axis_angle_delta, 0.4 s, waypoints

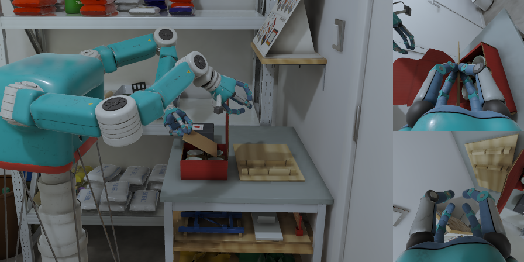R 633 -65 268, 70 43 -57, -53 85 0, 26, tips 0 -19 123, 19 0 123, 0 20 123, -19 0 124. L 441 55 132, 53 -80 -27, -83 -43 -36, 2, tips 0 8 122, 8 0 122, 0 -7 122, -9 0 122. Base. Camera 620 -1367 608, -9 95 -31, 100 10 0

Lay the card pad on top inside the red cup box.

right position: -2.1 -0.1 -3.0; rotation: -0.55 0.78 0.30 31.0; gripper: 2.6; thumb: 0.0 0.0 0.0; index: -0.1 0.0 0.0; middle: 0.0 0.0 0.0; ring: 0.0 0.0 0.0
left position: 0.0 0.0 0.0; gripper: 0.0; thumb: 0.0 -0.9 -0.5; index: -1.7 0.0 -1.1; middle: -0.1 1.7 -1.1; ring: 1.7 0.0 -1.1
base: 0.0 0.0 0.0
